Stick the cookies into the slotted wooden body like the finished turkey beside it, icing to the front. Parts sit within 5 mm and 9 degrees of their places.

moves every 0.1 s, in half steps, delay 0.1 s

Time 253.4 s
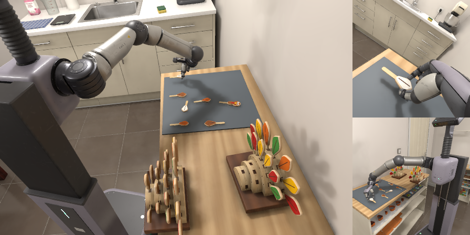C542 R492666515466594500499500600015t513519604i513558605m505537556r491534551e452584467

R514422413496492464500
R517426390495488453500t500505499i501494499r500501499
R521434374495486448500t500507499i501493499m500501499
R524442367494486450500t500508499i501492499m500501498r500501498
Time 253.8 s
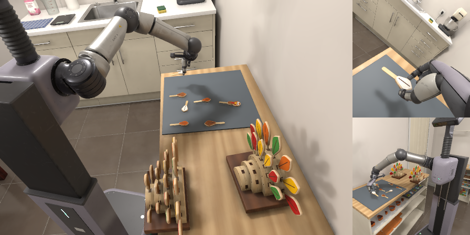C542 R495654502485599497495502600015t513519604i513557605m505537556r491535550e443569466

R528450364493488452500t500509498i501491498r500501498
R529454362494488454500t500510498i501490497m500500498
R531458363493490456500i502489497m500500498r500501498
R530462361494490459500e494468481
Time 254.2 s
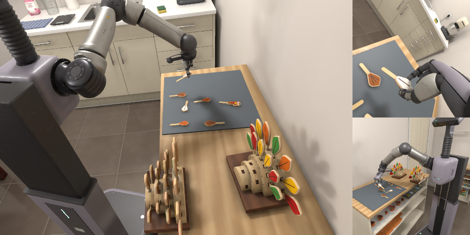C542 R501646480513599494490507599015t512520604i512557605m505537554r491536548e438560463

R530466361495490462500t501511498e505474480
R530468361495490462500
R532470361495490462500
R532474360495492462500
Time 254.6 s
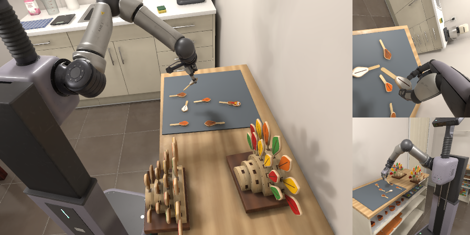C542 R507640458534594493486512598015t512520604i513557605m505538553r491536547e440556460

R534476361495492462500t501509498i500492498
R535478359495492462500t501510498i500491498
R535480359495490462500t501506499i500494499
R537482360495490462500t501505499i501495499
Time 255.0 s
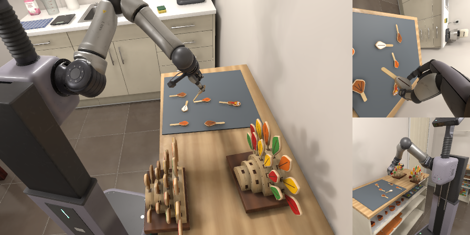C542 R513636435553584493485518597015t512520604i512557605m505538553r491536547e449553453

R537486360495490462500t501504499i501496499m500500501r500499501
R537488360495490462500m500500502r500499502
R539492361494490459500
R540496359495490457500m500500502r500500502
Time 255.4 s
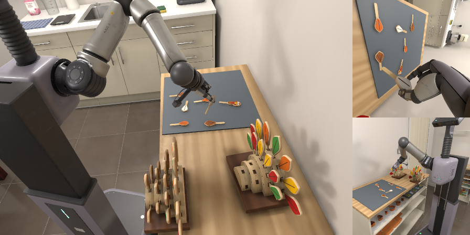C542 R520634412570571495484523596016t513519604i513558605m505537554r491535548e463554442

R541500360494490454500
R545506361494490454500
R547512362493490452500
R549520372494490454500
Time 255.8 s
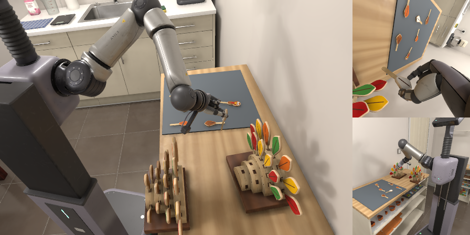C542 R528633390586552498485530594016t513519604i513558605m505537555r491536549e477561424

R547528385494492463500t500506499i501494499
R544536408496494476500t500505499i501495499
R538540434498498486500t500506499i501494499
R532538458t500507499i500493499m500500499r500500499
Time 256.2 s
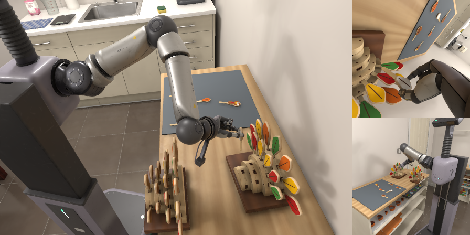C542 R536638372594534501486535593016t513519604i513558605m505537555r491536550e485571409

R524532479t500506499i500494499
R515522492t500504499i500496499
R505512498m500500501
Rr500500501
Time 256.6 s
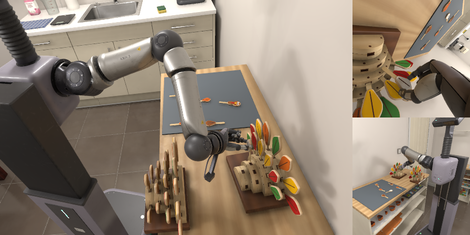C542 R540643368595532501487535593016t513519604i512558605m505537555r491536549e486575404

hold
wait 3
R498498504
R500500504
hold
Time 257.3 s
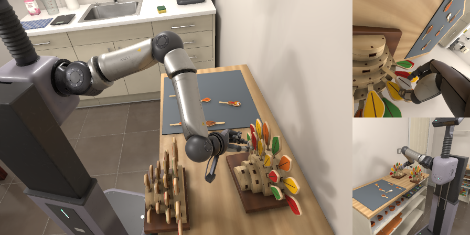C542 R540643368595532500488535593016t513519604i512558605m506537556r491536550e486575404

hold
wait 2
R497502501
R497504501500498500500
R498508499
